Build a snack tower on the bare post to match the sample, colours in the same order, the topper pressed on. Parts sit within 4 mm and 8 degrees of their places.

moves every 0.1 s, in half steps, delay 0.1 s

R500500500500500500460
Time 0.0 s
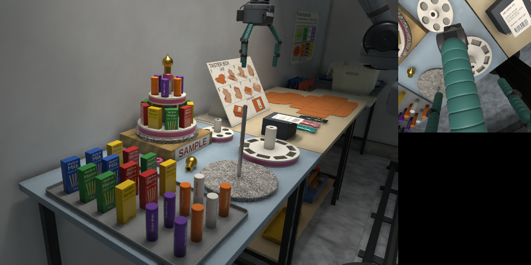C520 R550534522501600500557500582128e601444497

R505510495500500500460
R513524484500500500460
R521544471500500500460
R531560461500500500460
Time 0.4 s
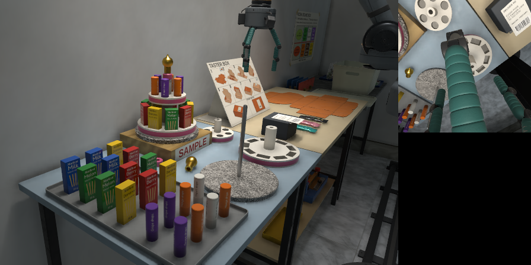C520 R552538520501600500557500582110e601444496

R536570454500500500460
R539574452500500502465
R538574454
R538574454
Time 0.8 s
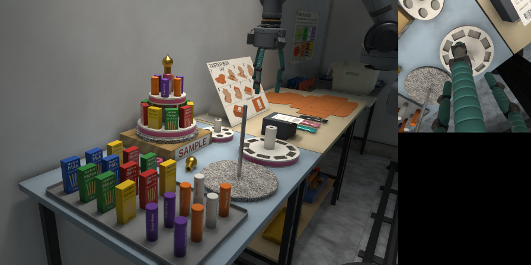C520 R560553510500600500557500582074e602443492

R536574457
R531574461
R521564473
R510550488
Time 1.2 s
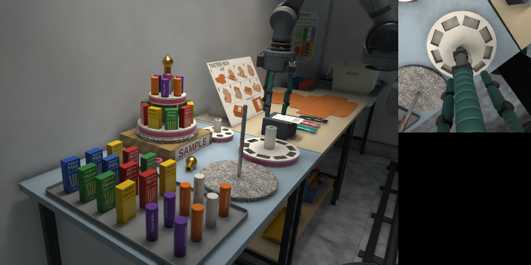C520 R567570501500600500557500582062e597445489

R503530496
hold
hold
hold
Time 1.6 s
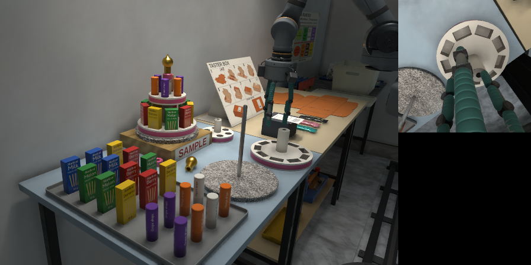C520 R568575500500600500557500582062e592448490

hold
hold
R513500494
R526500488
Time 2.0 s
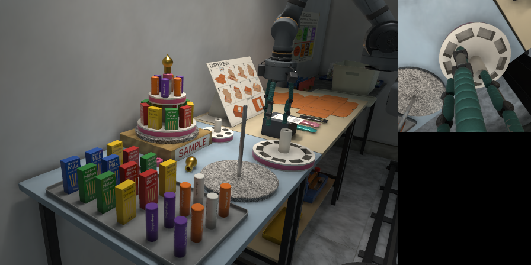C520 R568575500500600500557500582062e592448490

R538500480
R545498477500498500500
R538498480
R527500486500500498500
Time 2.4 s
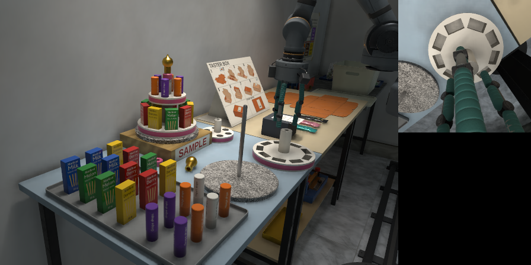C520 R577575496500600500556501583062e595446488

R514500492
hold
hold
hold
R500522500
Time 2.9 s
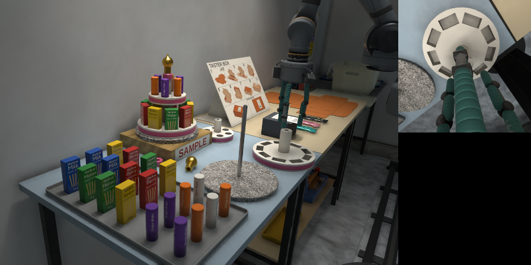C520 R579575494500600500557500582062e596445487

R500542500
R500548500
R500540500
R502524500
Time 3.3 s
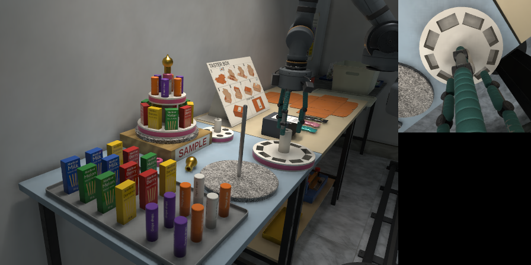C520 R579582495501600500557500582062e590450490

hold
hold
R500498500500498500467
hold
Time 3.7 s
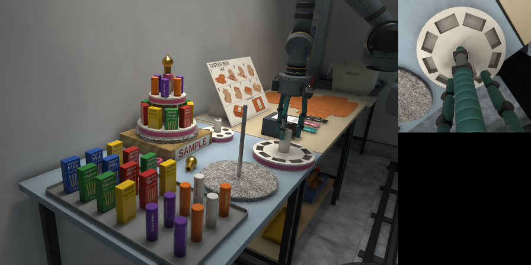C520 R579585495500600500557500582062e587453491

R498500500500500500500
hold
hold
hold
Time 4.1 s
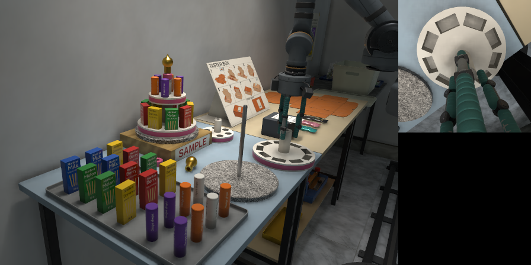C520 R579585495501600500556500583043e587453491

hold
hold
hold
hold
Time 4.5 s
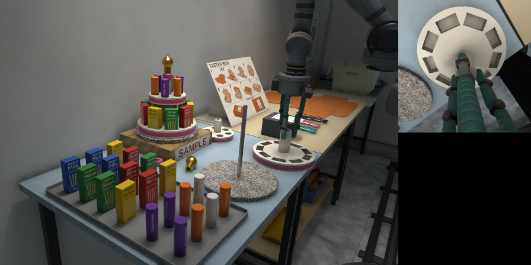C520 R579585494501600500556500583037e587453491

R500476500e523480486
R500450500e550462472
R502422498
R500402500
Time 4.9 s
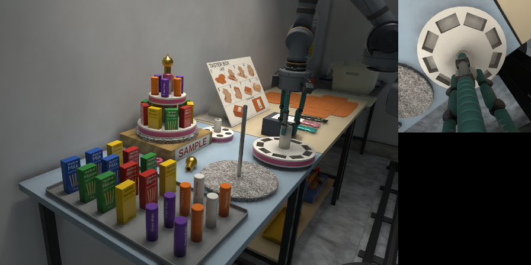C520 R579580495500600500556500583037e592449488

R500394502
R500394502
R500394500
R498394498
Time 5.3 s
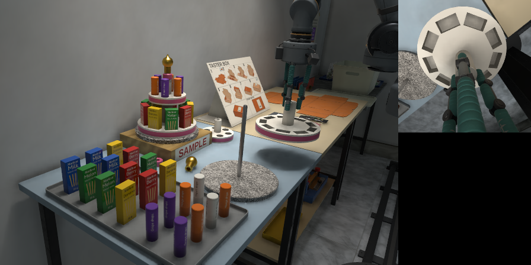C520 R579557495500600500556500583037e612437479

R491394494
R482400485
R465414466
R450430449
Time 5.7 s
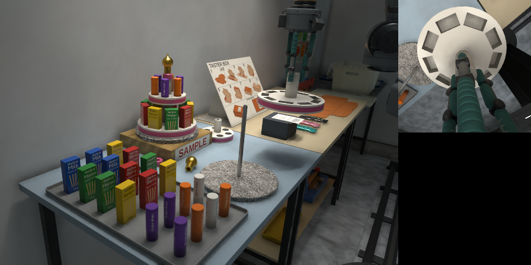C520 R577534493500600500556500583037e626434473

R436456436
R428478427
R424494422
R422498422
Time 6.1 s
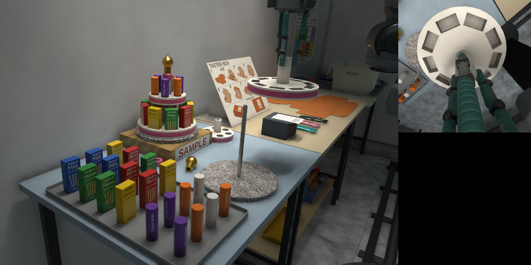C520 R565523480501600500556499583037e620435469

R422500422
R424500422497500504500
R424502422
R429502427
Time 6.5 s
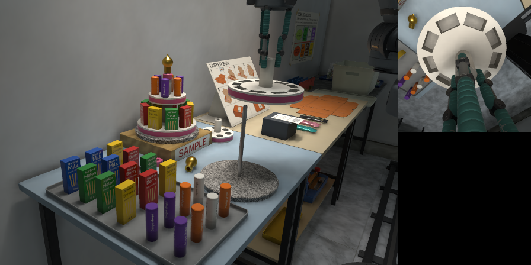C520 R548523463501600500557499582037e605439463

R447506444
R465510466
R482506485
R494502497
